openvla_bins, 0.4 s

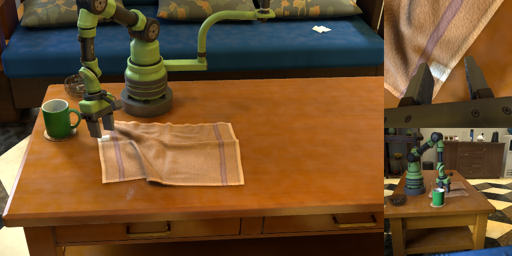R -268 6 1486, 13 92 37, -54 38 -75, 47. Camera 866, 1 -84 -54

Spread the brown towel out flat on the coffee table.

155 176 63 96 208 137 127
